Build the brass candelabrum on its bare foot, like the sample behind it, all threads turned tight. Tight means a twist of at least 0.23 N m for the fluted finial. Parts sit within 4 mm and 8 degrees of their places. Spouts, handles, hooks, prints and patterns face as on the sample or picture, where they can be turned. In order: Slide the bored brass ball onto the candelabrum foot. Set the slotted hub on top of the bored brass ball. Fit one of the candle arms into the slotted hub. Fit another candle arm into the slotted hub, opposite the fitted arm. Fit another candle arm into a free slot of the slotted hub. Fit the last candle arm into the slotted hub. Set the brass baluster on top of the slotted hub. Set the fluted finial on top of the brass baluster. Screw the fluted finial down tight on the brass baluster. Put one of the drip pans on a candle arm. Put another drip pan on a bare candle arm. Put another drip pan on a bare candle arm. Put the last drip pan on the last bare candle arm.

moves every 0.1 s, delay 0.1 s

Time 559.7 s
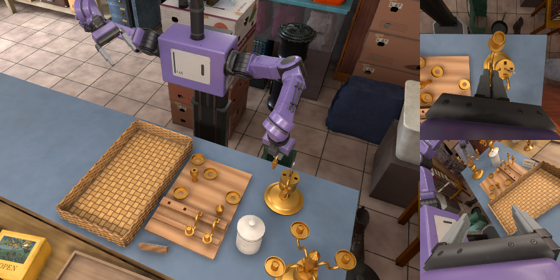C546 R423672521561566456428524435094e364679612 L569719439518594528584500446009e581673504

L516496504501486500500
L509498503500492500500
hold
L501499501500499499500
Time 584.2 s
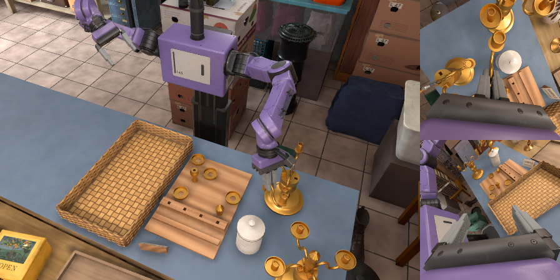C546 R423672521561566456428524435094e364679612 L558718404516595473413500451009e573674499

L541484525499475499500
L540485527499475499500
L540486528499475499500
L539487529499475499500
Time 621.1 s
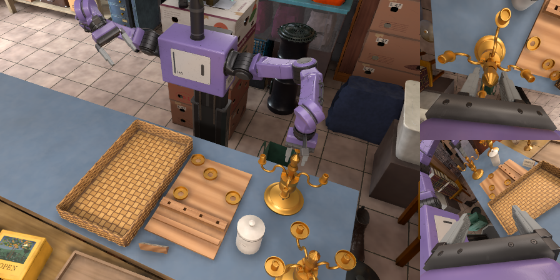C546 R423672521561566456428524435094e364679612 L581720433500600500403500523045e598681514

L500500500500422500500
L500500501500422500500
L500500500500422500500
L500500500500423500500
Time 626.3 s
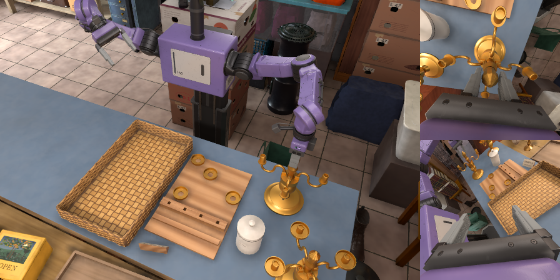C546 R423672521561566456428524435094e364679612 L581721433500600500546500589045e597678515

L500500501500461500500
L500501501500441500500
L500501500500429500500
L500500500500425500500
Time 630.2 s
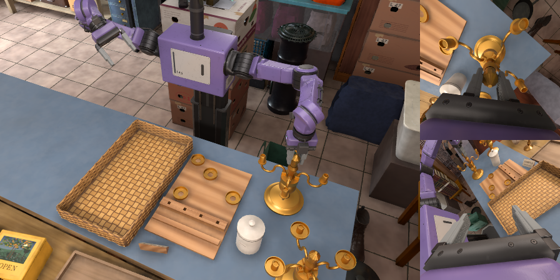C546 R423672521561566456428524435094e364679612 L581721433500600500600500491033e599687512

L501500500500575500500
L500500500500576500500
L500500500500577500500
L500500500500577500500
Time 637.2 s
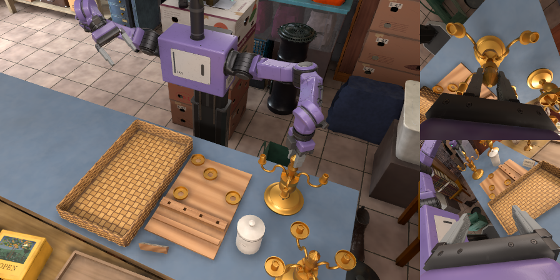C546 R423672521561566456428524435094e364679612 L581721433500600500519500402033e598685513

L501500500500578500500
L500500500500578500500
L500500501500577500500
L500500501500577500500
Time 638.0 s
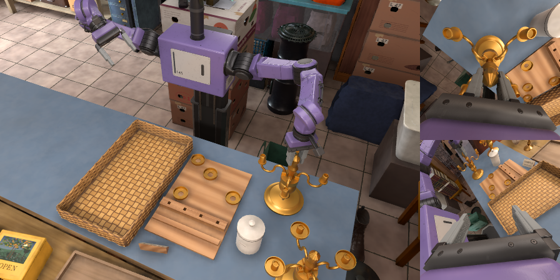C546 R423672520561566456428524435094e364679612 L581721433500600500400500490033e598682514

L501500501500577500500
L501500501500578500500
L501500501500578500500
L501500501500578500500
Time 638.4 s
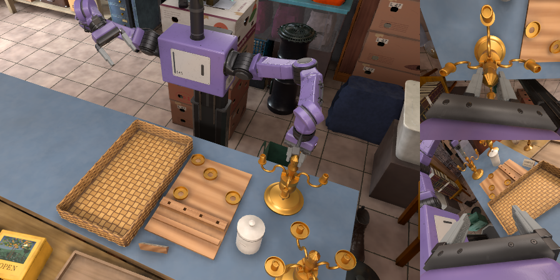C546 R423672520561566456428524435094e364679612 L581721433500600500433500574033e598681514

L500500501500575500500
L500500501500562500500
L500500501500547500500
L501500501500534500500
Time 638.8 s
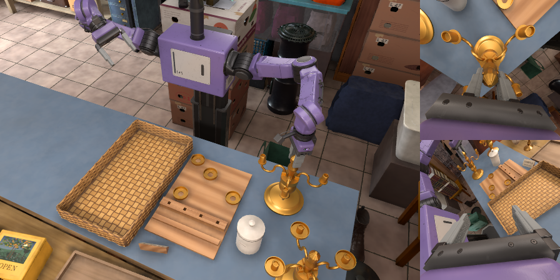C546 R423672520561566456428524435094e364679612 L581721433500600500492500600033e598680515

L501500501500528500500
L501500501500526500500
L501500501500527500500
L501500501500532500500
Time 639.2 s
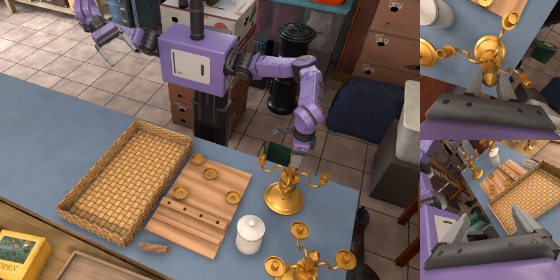C546 R423672520561566456428524435094e364679612 L581721433500600500524500597033e597679515

L501500501500535500500
L501500501500529500500
hold
hold
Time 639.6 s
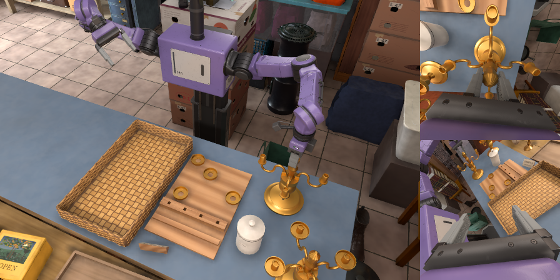C546 R423672520561566456428524435094e364679612 L581721433500600500555500584033e597678515

hold
hold
hold
L501500501500486500512
L501500501500471500500
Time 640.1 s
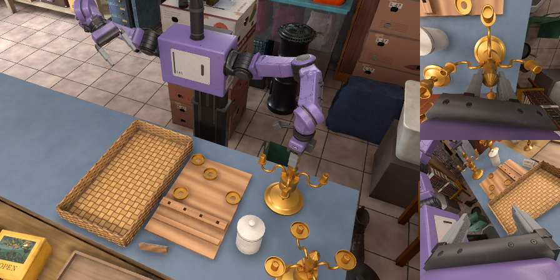C546 R423672520561566456428524435094e364679612 L581721433500600500558500581033e597678515

L501500501500451500500
L500499500500438500500
L499500500500430500500
L499499499500426500500
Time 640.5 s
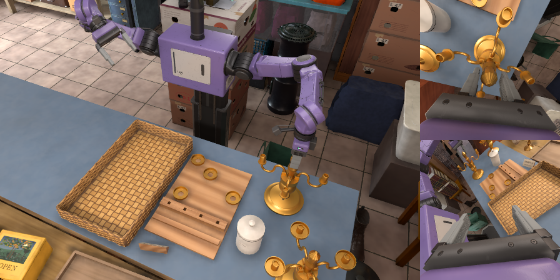C546 R423672521561566456428524435094e364679612 L582721434499600500521500598045e597679515

L499500500500425500500
L500500500500424500500
L500500500500424500500
L500500500500424500500
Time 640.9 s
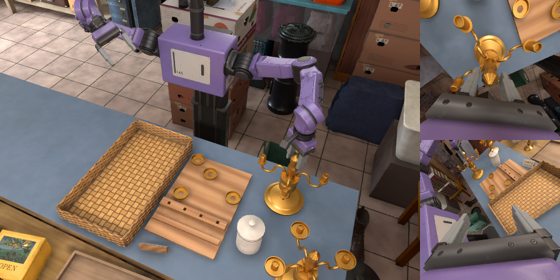C546 R423672521561566456428524435094e364679612 L581721433499600500445500584045e598680515

L500500500500424500500
L500500500500424500500
L500500500500424500500
L500500500500424500500
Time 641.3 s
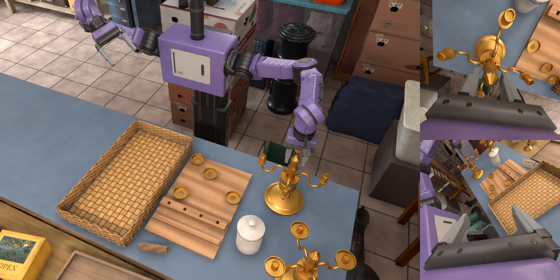C546 R423672521561566456428524435094e364679612 L581721433500600500401500517045e598682514

L500500500500424500500
L500500500500424500500
L500500500500424500500
L500499500500424500500
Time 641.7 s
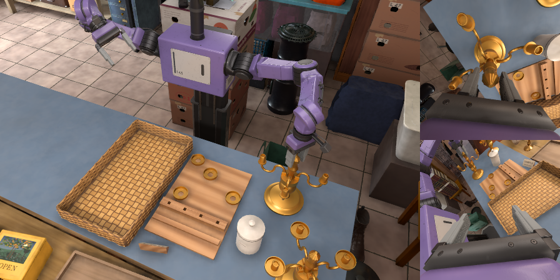C546 R423672521561566456428524435094e364679612 L581721433500600499420500440045e599683514

L500500500500424500500
L500500500500424500500
L500500500500424500500
L500500500500424500500
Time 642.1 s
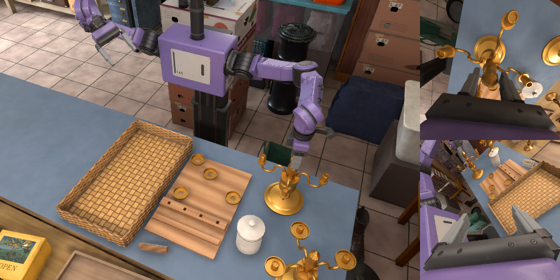C546 R423672521561566456428524435094e364679612 L581721433500600499489499401045e599684514

L500500500500424500500
L500500500500424500500
L500500501500424501500
L500500501500426500500
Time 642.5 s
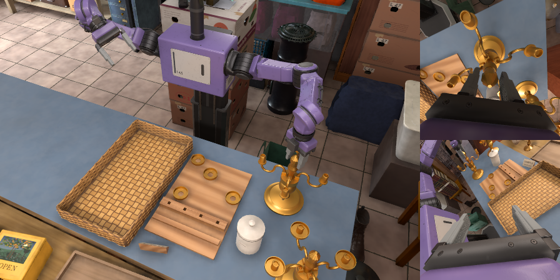C546 R423672521561566456428524435094e364679612 L581721433501600500565499424045e599685513

L500500501500434500500
L500500500500445500500
L500500500500463500500
hold
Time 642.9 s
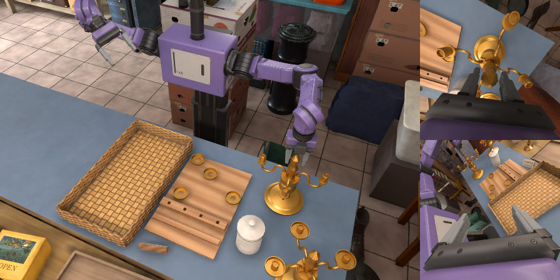C546 R423672521561566456428524435094e364679612 L581721433501600500599499487045e599687513

hold
hold
L500499500500499500500
hold
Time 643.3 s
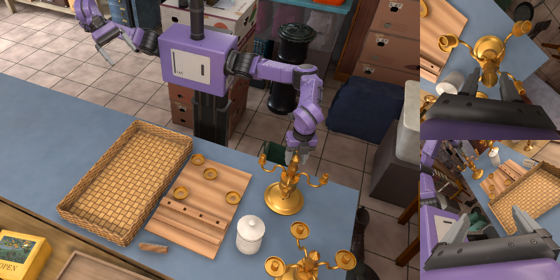C546 R423672521561566456428524435094e364679612 L581721433501600500600499505045e599687513

hold
L500500500500514500483
L500500500500529500500
L500500500500548500500
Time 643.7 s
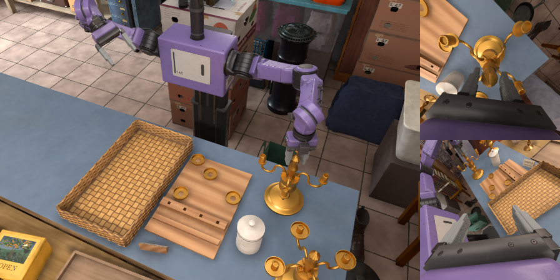C546 R423672521561566456428524435094e364679612 L581721433501600500600499504039e599687513

L500500500500562500500
L500500500500570500500
L500500500500574500494
L500500500500576500500e501500502
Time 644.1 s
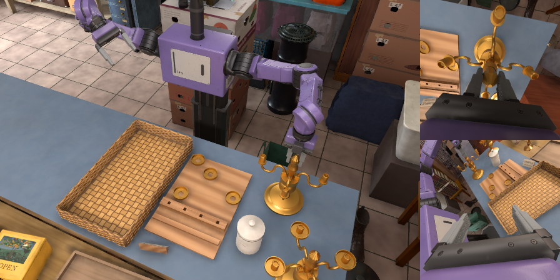C546 R423672521561566456428524435094e364679612 L581721433501600500586500449033e599686513

L500500500500483500500
hold
hold
L500500500500466500494
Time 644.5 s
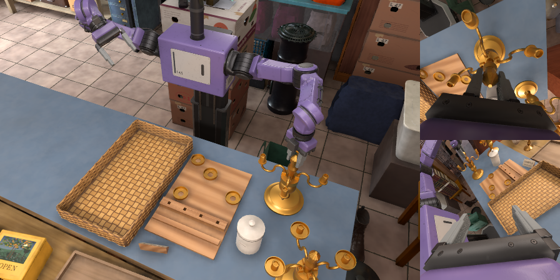C546 R423672521561566456428524435094e364679612 L581721433501600500565499424033e599686513

hold
L500500500500494500490
L500500500500499500500
L500500500500502500500
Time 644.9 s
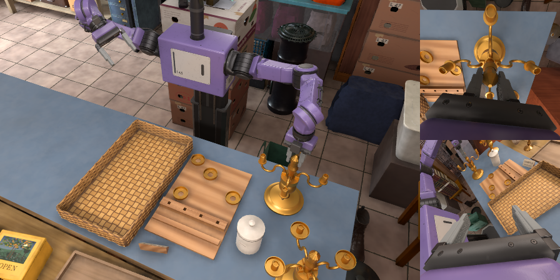C546 R423672521561566456428524435094e364679612 L581721433501600500583499445033e599687513

L500500500500503500500
L500500500500505500500
L500500500500506500500
hold
hold
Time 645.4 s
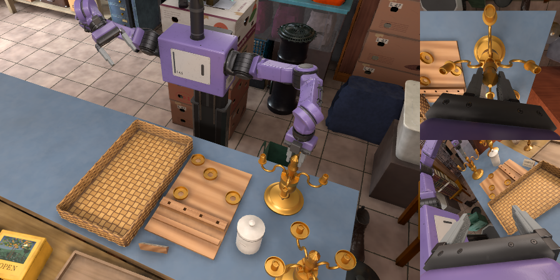C546 R423672521561566456428524435094e364679612 L581721433501600500582499443033e599687513

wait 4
L500501500
hold
hold
L500502500500503500500
L500504500500505500500
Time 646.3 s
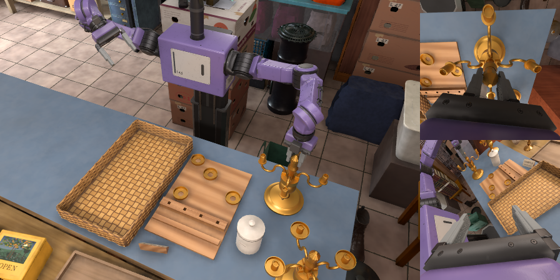C546 R423672521561566456428524435094e364679612 L581721433501600500581499441033e599686513

L500505500500507500500
L500506500500508500500
L500506500500508500500
L500506500500507500500
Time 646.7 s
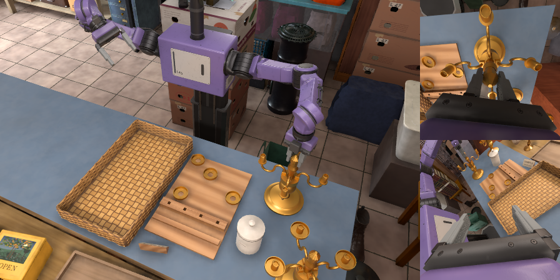C546 R423672521561565456428524435094e364679612 L581721433501600500578499437033e599686513

L500506500500506500500
hold
hold
hold
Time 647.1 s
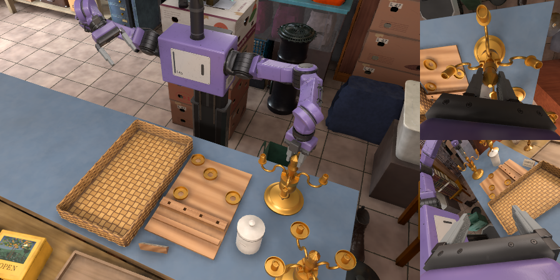C546 R423672521561565456428524435094e364679612 L581721433501600500575499434033e599686513

L500501499500500500500
hold
hold
hold
L500500499
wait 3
L500500499500500500517
hold
hold
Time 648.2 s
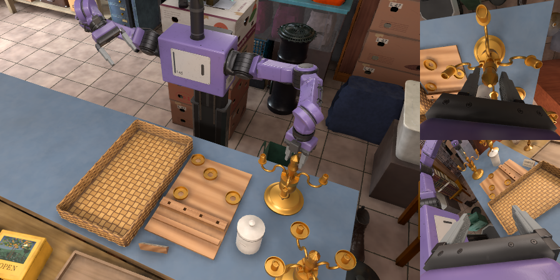C546 R423672521561566456428524435094e364679612 L581721433501600500575499434050e599686513

hold
L500500501
L500496501500501500500
L500491501500502500500
L498480500500504499500
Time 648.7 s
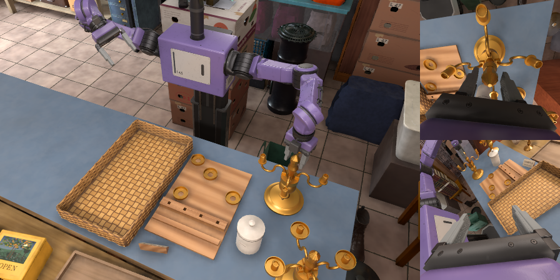C546 R423672521561566456428524435094e364679612 L581721433501600500575499434050e599686513

L495470498501506498500
L490471496501511496500
L484483494502516495500
L480499493503520493500
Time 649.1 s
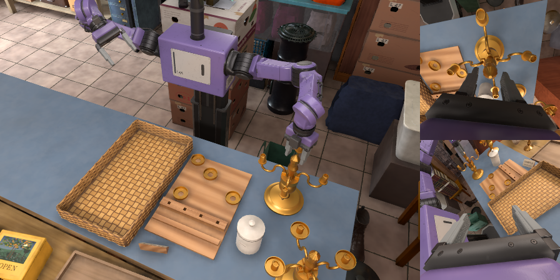C546 R423672521561566456428524435094e364679612 L580714432502600500571499429050e596682511

L479510492503522492500
L479515491503523492500
L479516491503524492500
L479516491503524492500
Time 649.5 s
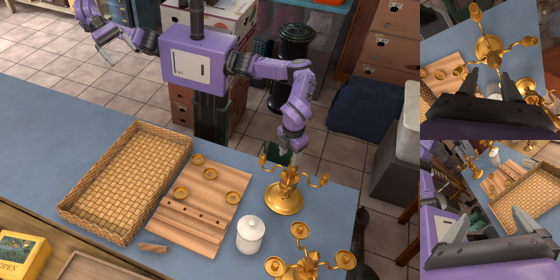C546 R423672521561566456428524435094e364679612 L574715430510599502553496415050e590679508

L479516492503524491500
L479517492502524491500
L479518493501524492500
L480519494500523492500
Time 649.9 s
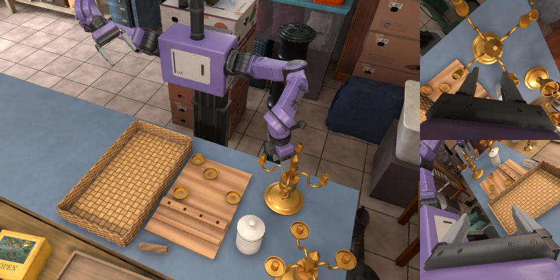C546 R423672521561566456428524435094e364679612 L568720427520598501529495404050e586678504

L480519495499523492500
L481519496499523492500
L480519497498524492500
L480520498498524492500
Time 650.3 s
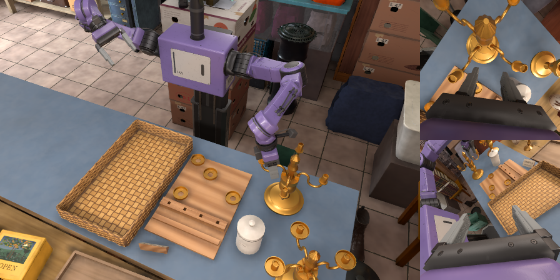C546 R423672521561566456428524435094e364679612 L561726426529596495504494400050e584678503

L480521499497524492500
L481521500497524492500
L482520500496524492500
L481520501496523492500
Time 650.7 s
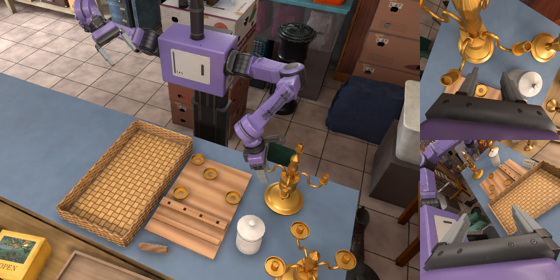C546 R423672521561566456428524435094e364679612 L555732425535593485477492403050e584680502

L481521501496523492500
L480521502496523492500
L480522502496524492500
L480522502495524493500
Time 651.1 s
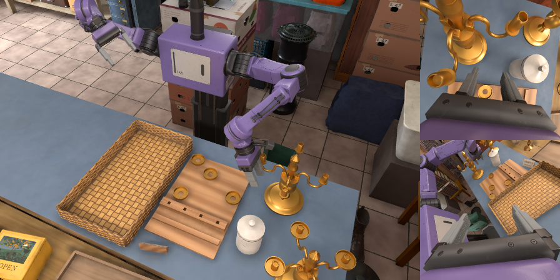C546 R423672521561566456428524435094e364679612 L549739425537588472453492412050e585681502

L481522503495524493500
L481521503495523493500
L481521504495523493500
L480522504494523493500
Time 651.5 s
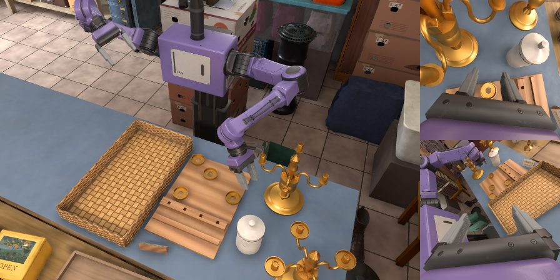C546 R423672521561566456428524435094e364679612 L543745426535584458432492427050e586683502

L480522504494524493500
L480522505494524493500
L480522505494524494526
L480521506494523494500
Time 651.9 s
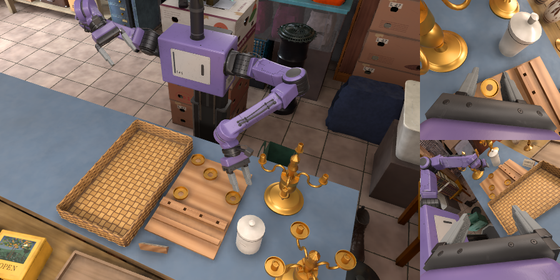C546 R423672521561566456428524435094e364679612 L537752427530578445415495447050e587686502

L481520506494522494500
L484517505495518495500
L487513504497514496500
L492509502498509498500
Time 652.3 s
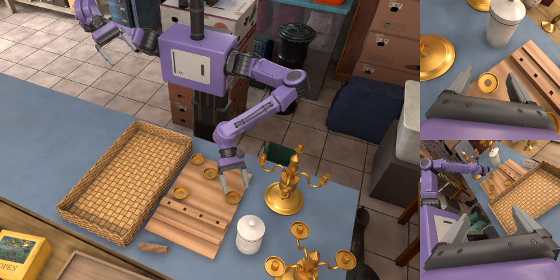C546 R423672521561566456428524435094e364679612 L531758428520572434405498469076e588688502

hold
hold
hold
hold
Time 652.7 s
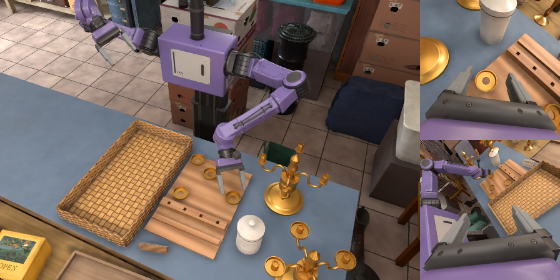C546 R423672521561566456428524435094e364679612 L529761429516571431403500477076e589689502

L500500505500503500500
L500501509500505500500
L501509510500508500500
L502519507500509500500
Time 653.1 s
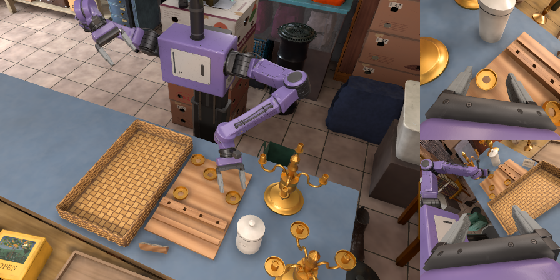C546 R423672521561566456428524435094e364679612 L529761430514571431402500480076e590689503

L503526499
L503529492500505500500
L502524489
L501519490
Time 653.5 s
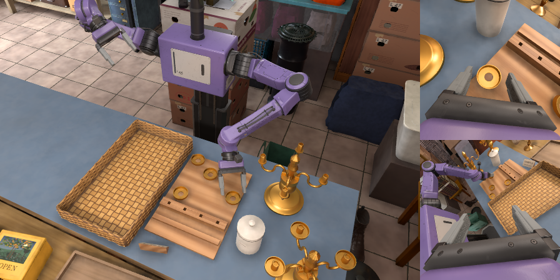C546 R423672521561566456428524435094e364679612 L530768430509571430401500487076e592692504

L500511494
hold
hold
hold
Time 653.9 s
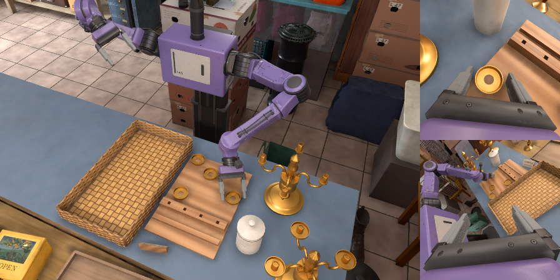C546 R423672521561566456428524435094e364679612 L530772428509571430401500488076e590693502

L500500500500500500460
L500500500500500500460
L500500500500500500460
L500500500500500500490
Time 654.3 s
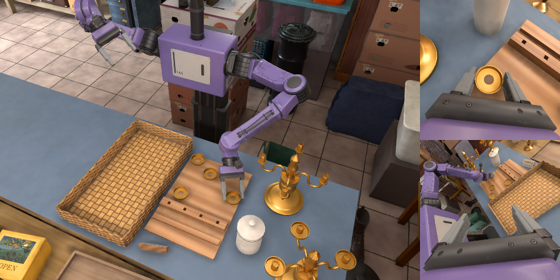C546 R423672521561566456428524435094e364679612 L530772428509571430401500488060e590693502

L500499500500500500490
L500491500500500500490
L501481499
L503464498500499500500
L506450495
